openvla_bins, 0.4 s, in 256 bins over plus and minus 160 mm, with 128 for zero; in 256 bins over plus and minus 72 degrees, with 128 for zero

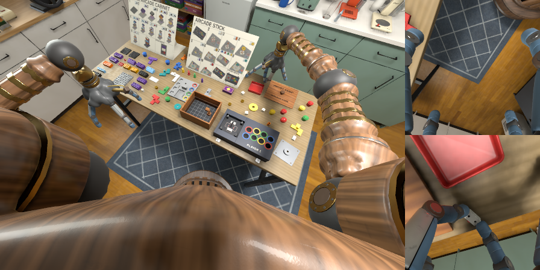R 444 -401 953, -1 41 91, 11 -91 41, 24, tips 0 -21 179, 132 0 168, 0 22 179, -135 0 167. L -404 -118 657, 0 41 91, 69 66 -29, 195, tips 0 110 179, 110 0 179, 0 -110 179, -110 0 179. Base. Camera 1524, 1 -41 -91

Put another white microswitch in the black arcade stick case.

128 122 109 128 128 128 13 128 128 128 128 128 128 128 128 128 128 128 128 128 128 128 128 128 128 255 128 128 128 128 128 128 128 128 128 128 128 128 128 128 128
